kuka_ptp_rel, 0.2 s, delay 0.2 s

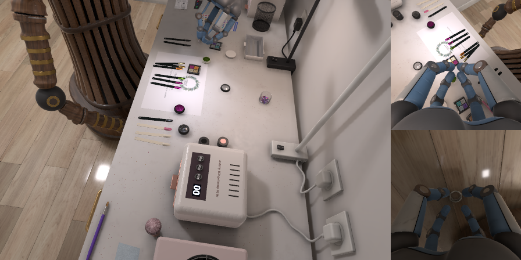R joints 45 35 -130 68 35 -50 -100, 401 -124 36, -1 0 -100, -98 22 1, 50, tips 0 -35 179, 34 0 179, 0 34 179, -34 0 179. L joints 71 92 -78 123 121 -65 104, 563 169 872, 5 -64 -77, -60 -63 49, 15, tips 0 17 179, 17 0 179, 0 -17 179, -17 0 179. Torso joints 19. Camera 1131 -360 1442, -40 38 -84, 61 79 7

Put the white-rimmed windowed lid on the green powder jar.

R: PTP_REL {A1 -0.51, A2 -0.33, A3 0.42, A4 -0.86, A5 0.13, A6 0.38, A7 -0.29}
R: GRIP(49.8)
L: GRIP(15.0)
